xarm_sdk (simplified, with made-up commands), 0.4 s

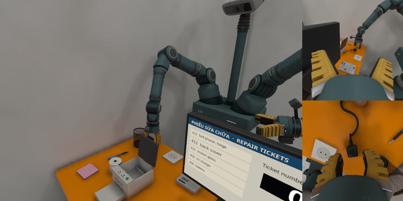R 602 -143 836, 11 8 -99, 60 -80 0, 48. L 506 299 1083, 34 -93 -15, -94 -34 -3, 87. Camera 1150 456 1356, -63 -70 -32, -75 66 1
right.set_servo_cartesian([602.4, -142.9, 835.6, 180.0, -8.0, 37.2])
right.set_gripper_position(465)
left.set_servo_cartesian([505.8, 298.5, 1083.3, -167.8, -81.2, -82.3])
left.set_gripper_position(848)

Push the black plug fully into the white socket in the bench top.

right.set_servo_cartesian([601.3, -141.0, 787.4, 179.6, -7.7, 37.3])
right.set_gripper_position(451)
left.set_servo_cartesian([506.0, 298.6, 1083.2, -167.9, -81.2, -82.1])
